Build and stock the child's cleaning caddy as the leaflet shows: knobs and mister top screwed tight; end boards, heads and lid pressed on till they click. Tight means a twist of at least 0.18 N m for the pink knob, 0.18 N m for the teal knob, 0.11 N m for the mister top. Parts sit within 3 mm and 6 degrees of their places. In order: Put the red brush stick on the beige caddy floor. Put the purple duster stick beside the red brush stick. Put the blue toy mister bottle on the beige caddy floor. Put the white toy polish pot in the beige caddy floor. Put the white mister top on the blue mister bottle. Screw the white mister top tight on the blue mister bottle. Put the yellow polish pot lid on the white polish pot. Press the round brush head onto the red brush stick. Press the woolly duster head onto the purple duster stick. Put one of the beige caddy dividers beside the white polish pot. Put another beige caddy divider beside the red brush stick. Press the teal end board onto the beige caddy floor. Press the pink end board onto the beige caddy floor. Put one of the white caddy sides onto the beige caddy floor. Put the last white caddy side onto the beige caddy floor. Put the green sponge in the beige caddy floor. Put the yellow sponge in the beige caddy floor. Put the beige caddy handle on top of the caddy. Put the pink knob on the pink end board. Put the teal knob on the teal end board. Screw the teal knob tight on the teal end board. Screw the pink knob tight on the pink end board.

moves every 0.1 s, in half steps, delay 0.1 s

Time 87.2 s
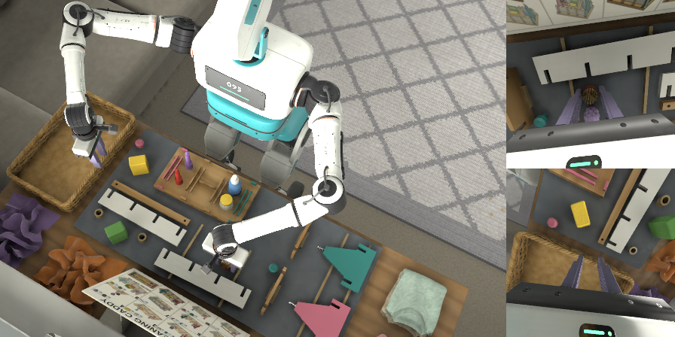C564 R389869436500600500479500402034e382788510 L491894356500600500411500546042e560807379

hold
hold
hold
hold
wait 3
L497464503
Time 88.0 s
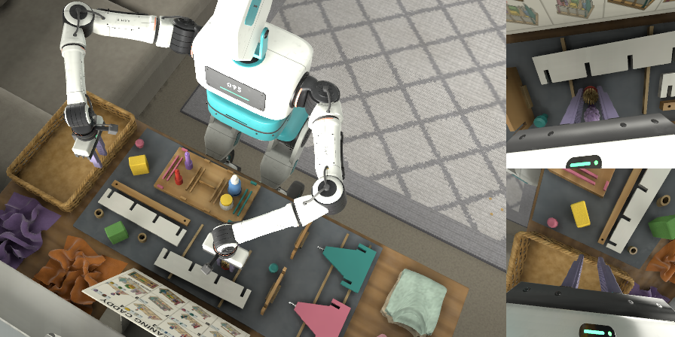C564 R389869436500600500479500402034e382788510 L491894356500600500411500546032e560807379

L493428513
L482410533
L470410553
L456422574
L446438592
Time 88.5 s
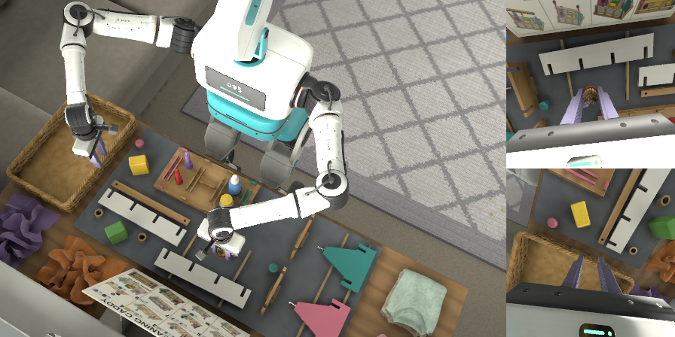C564 R389869436500600500479500402034e382788510 L487876363500600500411500546032e560799380

L440452601
L437464605
L436476609e435474516
L436484609e428476520
L436490611e424484526
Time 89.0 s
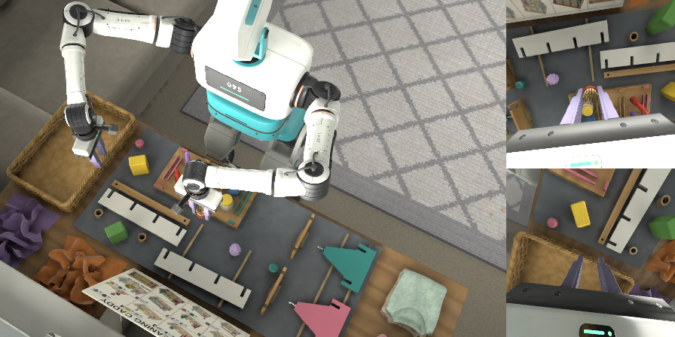C564 R389869436500600500479500402034e382788509 L471864391501600500411501546032e545790383

L436498609e421492531
L437502607e420494537
L440506599
L454510576
L470512549
